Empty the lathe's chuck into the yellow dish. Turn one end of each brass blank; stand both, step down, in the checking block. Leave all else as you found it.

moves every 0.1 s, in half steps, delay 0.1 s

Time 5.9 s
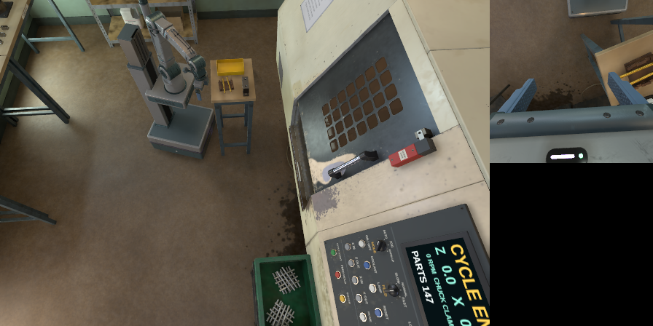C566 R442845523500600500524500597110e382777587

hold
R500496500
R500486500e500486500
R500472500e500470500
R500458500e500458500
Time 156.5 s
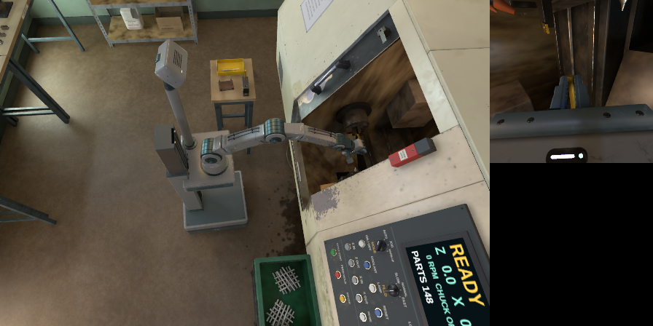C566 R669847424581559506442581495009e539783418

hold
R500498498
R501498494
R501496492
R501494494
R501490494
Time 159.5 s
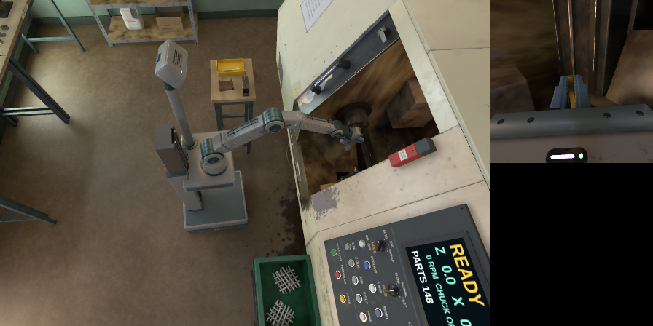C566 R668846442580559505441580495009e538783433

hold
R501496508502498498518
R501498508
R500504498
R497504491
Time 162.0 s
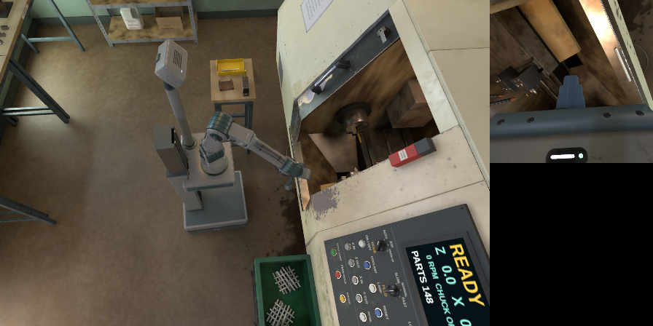C566 R582837377558581506426549547000e476745402

R433472393509532510500
R444472387509532506500
R459470383508534499500
R472466380507536493500
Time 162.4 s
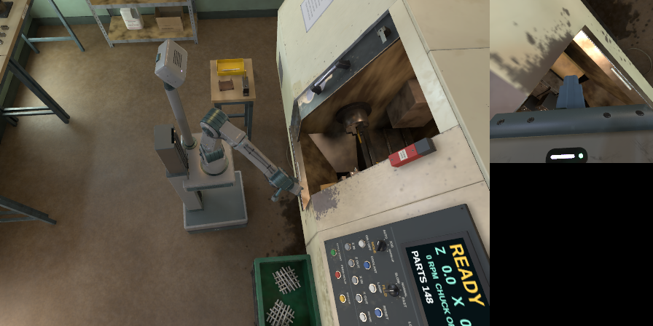C566 R570831355553585499437541566000e473745402

R486462378506534487500
R497462376505534483500
R509462376504534478500
R517460377502534476500
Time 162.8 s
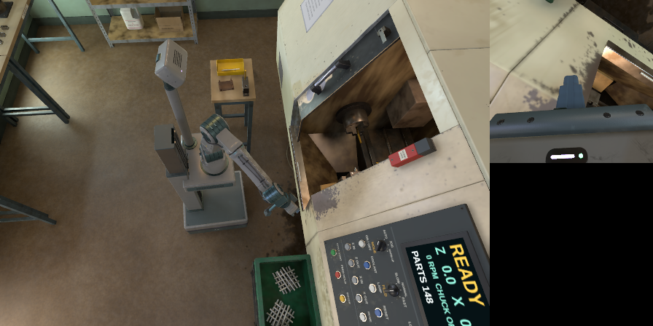C566 R567823329560579488460543581000e474747393

R523458378501534472500
R525456376499536469500
R527456377499536469500
R529456377499536469500
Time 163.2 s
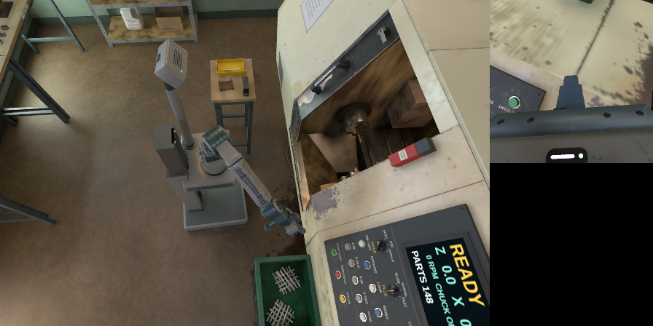C566 R572815307569568475486546588000e476750385

R529458377499534469500
R529456379499534467500
R527456379499534467500
R527456379499534469500
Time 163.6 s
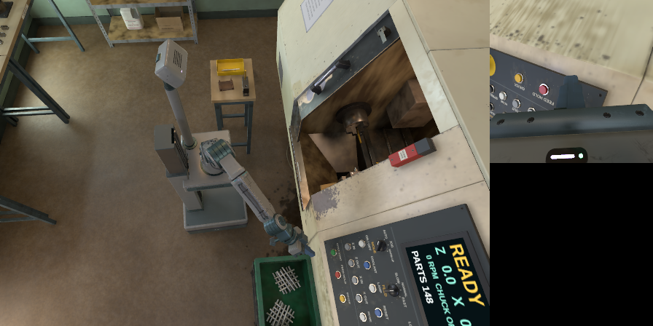C566 R578806281574553458518545588000e480757373

R526454381499534471500
R527456387499532471500
R529466403498526475500
R531478424499520482500
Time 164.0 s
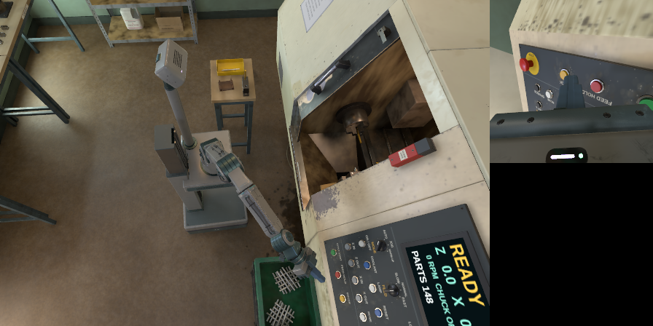C566 R583796253570537439550536579000e493771360

R537492451498512489500
R542502471497506493500
R541512483
R540516489
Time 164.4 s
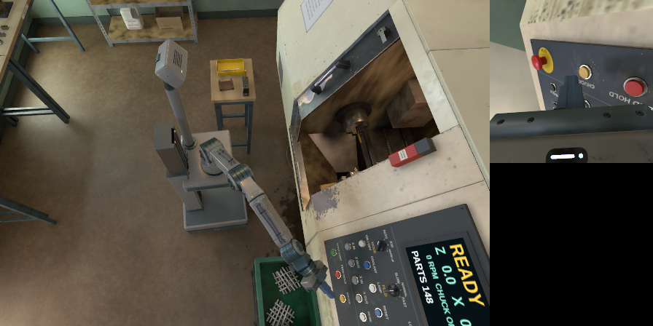C566 R590796243568531434558532575000e503781356

R534514494
R525508498
R514506500
R514506502
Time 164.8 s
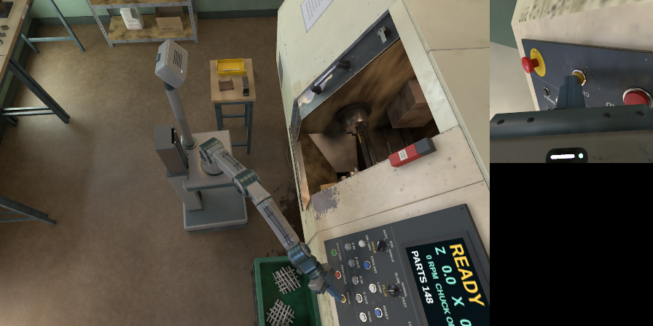C566 R596798242568531433558532575000e508787354

R516506503
R518508503
R520510501
R522512502
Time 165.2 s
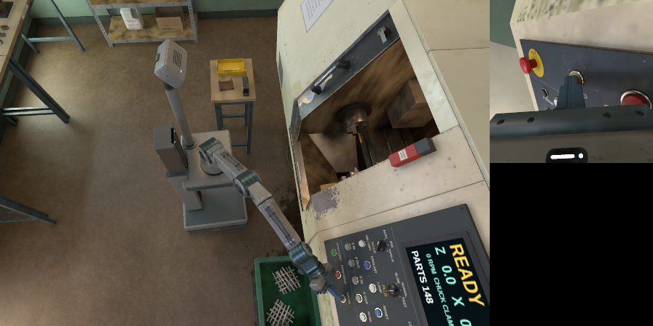C566 R597799242567531433559532574000e509788354

R524512502
hold
R524512502
hold
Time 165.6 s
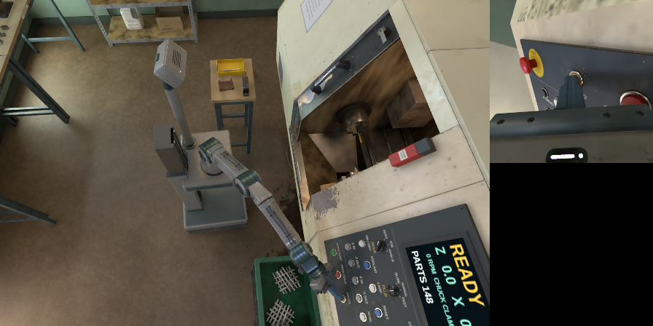C566 R597799242567531432559533573000e510789354

R520510503
R501500508
R481488519
R461474548505496505500
R452458577507494509500
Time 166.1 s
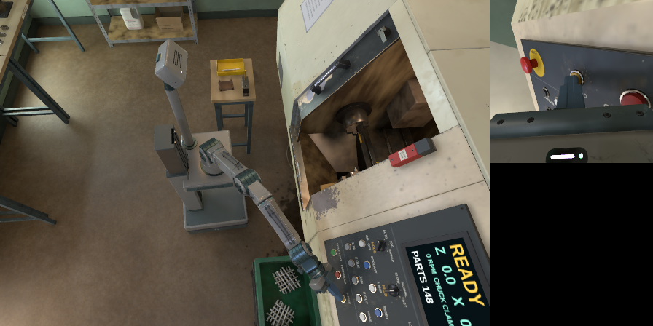C566 R595798245567531433559532574000e505780358

R467456600510494514500
R485464611511492516500
R504468620513492518500
R506468623513492520540
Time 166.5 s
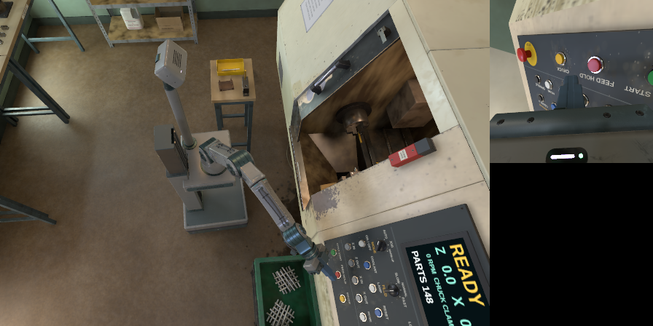C566 R590790266567542439551533579000e499763375

R507466625513492520540
R511468626515492521534
R511468626515490521500
R513470628514490523500
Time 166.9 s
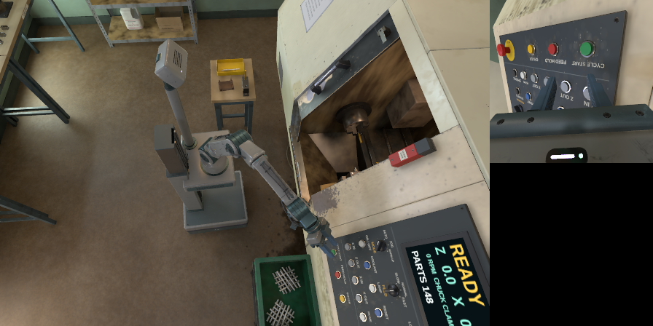C566 R592783292563557448541532585046e497754391

R513468628513490520500
R513468628513490520500
R511468628513490520500
R511468628515492521500
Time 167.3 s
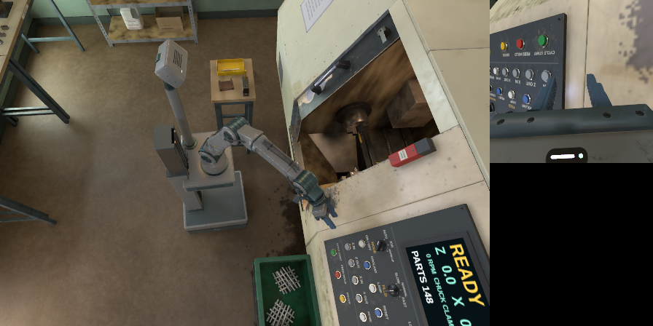C566 R593777318557570458530530590046e495750402

R510468630513490518500
R509470629513490518500
R505470629513490516500
R505472627512490514500
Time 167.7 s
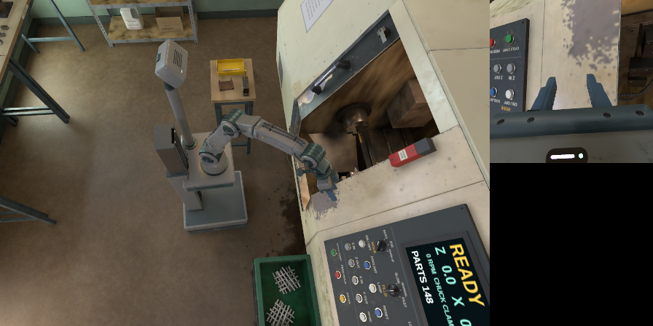C566 R595770345550581468520525595046e494749408

R505472627512490512500
R503472628512490512500
R500474630510492510500
R498478630511492508500
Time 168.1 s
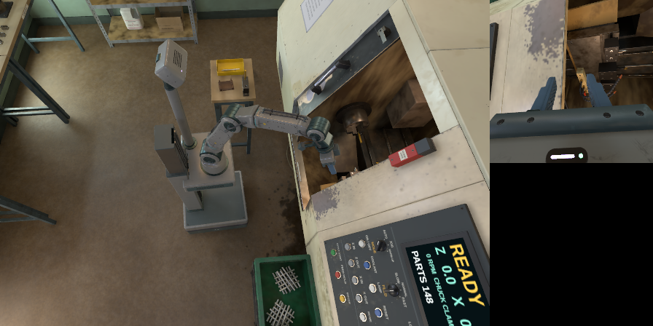C566 R595765368545586477513520597046e494748412

R496478629511490506500
R494478629510490504500
R492480629510490500500
R490482630509492497500
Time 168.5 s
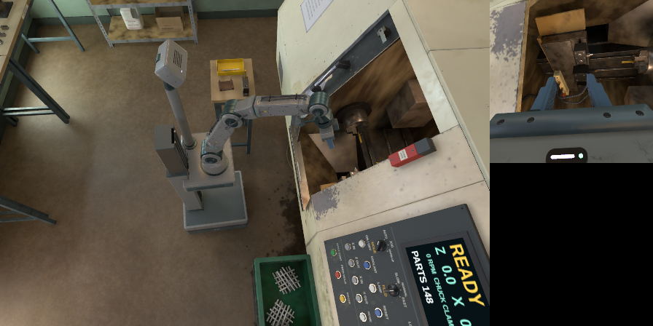C566 R594760395542590485506514599046e492748418

R488486628509492495500
R486488628508492491500
R481490627508492487500
R476492628507492483500
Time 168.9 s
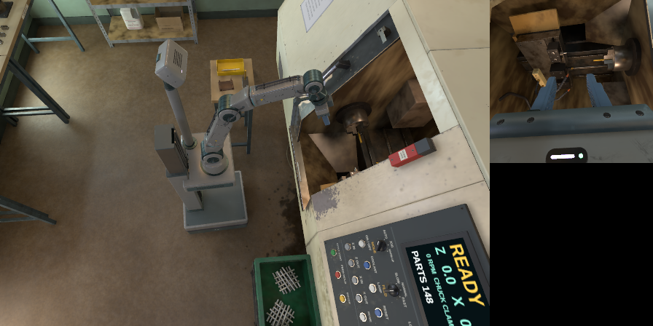C566 R591757425547588493500507600046e484745424

R475496626508492479500
R473498625506494475500
R469500625507494473500
R471500623507494473500
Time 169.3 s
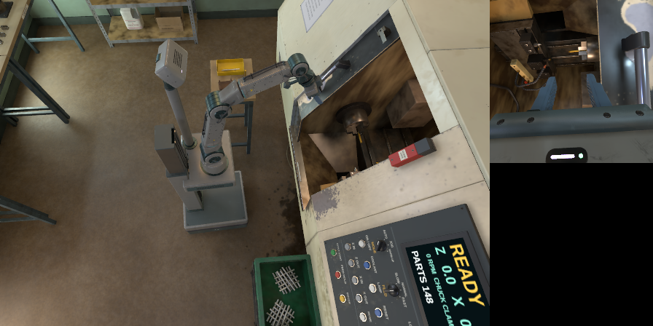C566 R585756452561580500496503600046e472743424

R479502612506494477500
R491508598506494479500
R516518572503496484500
R543526546502498490500
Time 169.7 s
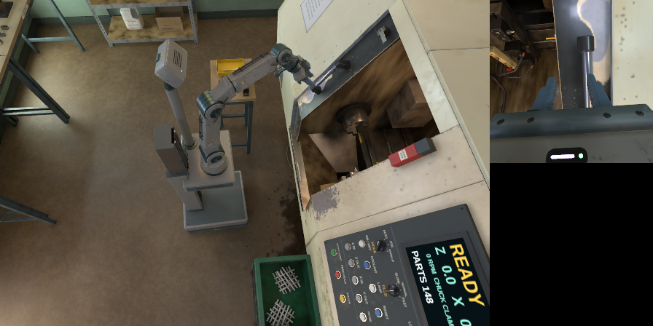C566 R581756472572569505493501600046e468743424

R563534525
R567534511
R558528504
R546522502500500498460
